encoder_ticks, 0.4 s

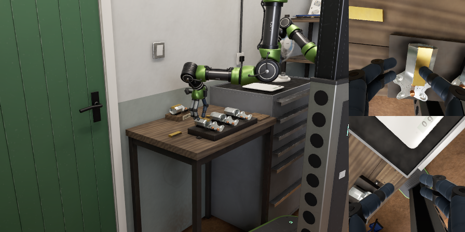R joints 7 -7 132 37 -103 131, 409 -196 284, 0 0 -100, -52 -85 0, 39, tips 0 -29 145, 12 28 146, -12 28 146. L joints 40 -6 99 38 -109 71, 363 370 96, 0 -1 -100, 22 -97 1, 34, tips 0 28 148, 12 -24 147, -12 -24 147. Torso joints 824. Base. Camera -890 1354 558, 80 -53 -28, -56 -83 -2
2130,1970,3555,2470,873,3534,39,0,-29,145,12,28,146,-12,28,146,2499,1984,3169,2481,806,2854,34,0,28,148,12,-24,147,-12,-24,147,824,0,0,2048

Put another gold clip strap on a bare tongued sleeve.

2129,1969,3555,2470,873,3534,39,0,-29,145,12,27,147,-12,27,146,2518,1992,3198,2498,852,2971,32,0,26,146,12,-23,147,-12,-24,147,825,0,0,2048
